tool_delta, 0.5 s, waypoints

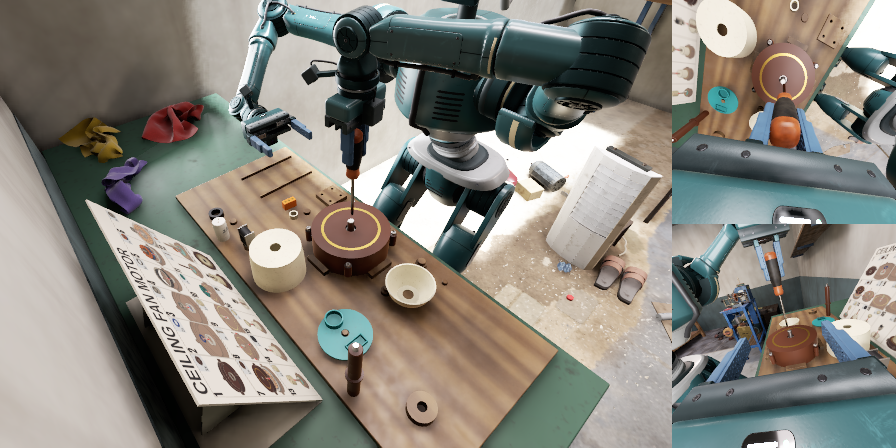R -115 475 742, 63 -1 -77, -77 0 -63, 100. L 29 396 578, -1 100 0, 63 1 78, 29. Base. Camera 1485, -1 71 71, 100 1 0

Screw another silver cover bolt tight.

R500500500 L543563510499500386471 B500500500
